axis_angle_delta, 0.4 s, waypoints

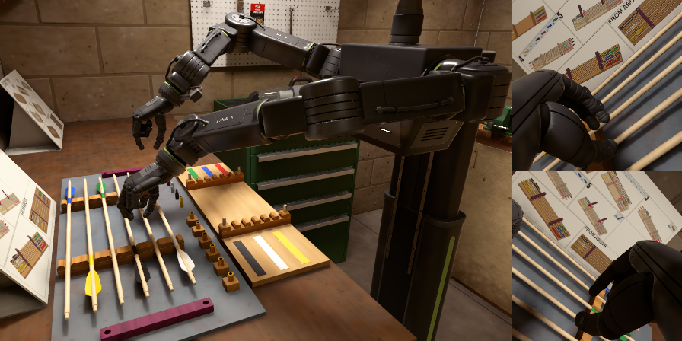R 616 -192 187, 11 0 -99, 99 0 11, 11, tips 13 21 104, 13 54 105, 5 36 62, -9 34 56, -18 33 50. L 668 -57 83, 18 0 -98, -98 0 -18, 18, tips 13 -23 105, 20 -53 105, 5 -54 105, -9 -34 56, -18 -33 50. Base. Camera 735 658 445, -40 -84 -36, -91 42 1

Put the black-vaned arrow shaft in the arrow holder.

right position: 4.4 -3.7 -8.7; rotation: 0.03 -1.00 -0.06 1.0; gripper: 0.0; thumb: 0.2 2.8 -1.0; index: 0.5 -2.6 -1.1; middle: 0.0 0.0 -0.3; ring: 0.0 0.0 -0.3; little: 0.0 0.1 -0.3
left position: 0.0 0.0 0.0; rotation: -0.31 0.54 0.78 0.7; gripper: 1.1; thumb: 0.0 -0.1 -0.1; index: 0.0 0.0 0.0; middle: 0.0 0.1 0.0; ring: 0.0 0.0 0.0; little: 0.0 0.0 0.0
base: 0.0 0.0 0.0
